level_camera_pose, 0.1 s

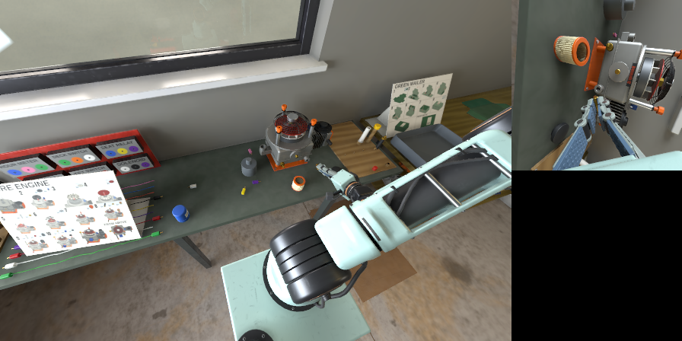R 297 647 507, -28 44 86, -56 -79 22, 6. Base. Camera 1539, 0 79 61, 100 0 0
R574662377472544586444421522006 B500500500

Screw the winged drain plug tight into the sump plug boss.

R573666378472529591445417509000
